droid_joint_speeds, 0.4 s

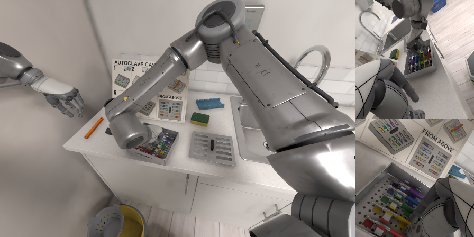R joints 111 28 -106 110 -102 83 -34, 507 -30 28, 3 2 -100, 75 -66 0, 0, tips 17 40 135, 17 61 136, 7 48 68, -11 46 60. L joints 108 64 -124 77 -16 68 76, 641 235 163, 5 -1 -100, 26 97 0, 7, tips 16 -34 134, 17 -67 135, 7 -47 80, -11 -43 71. Torso joints 694. Base. Head -18 41. Camera 137 -24 491, 72 -23 -65, -30 -95 0

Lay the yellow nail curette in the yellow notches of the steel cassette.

[0.05, 0.04, 0.03, 0.01, 0.05, 0.02, -0.05, 0.97, -0.003, -0.009, 0.000, -0.003, 0.011, -0.001, 0.000, 0.000, 0.000, 0.000, 0.000, 0.000, 0.00, 0.00, 0.00, 0.00, 0.00, 0.00, 0.00, 0.94, 0.000, 0.000, 0.000, 0.000, 0.000, 0.000, 0.000, 0.000, 0.000, 0.000, 0.000, 0.000, 0.000, 0.000, 0.000, 0.000, 0.00, 0.00]
